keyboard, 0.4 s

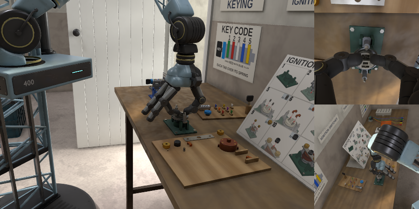R 93 322 828, -1 100 0, -95 -1 -30, 13, tips 0 -20 158, 30 119 161, 0 16 160, -30 120 161. Camera 376, 1 33 94, 100 -3 0

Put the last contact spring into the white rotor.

> r4 x1 thumb 0 -1 0 index 0 2 -1 ring 0 3 -2
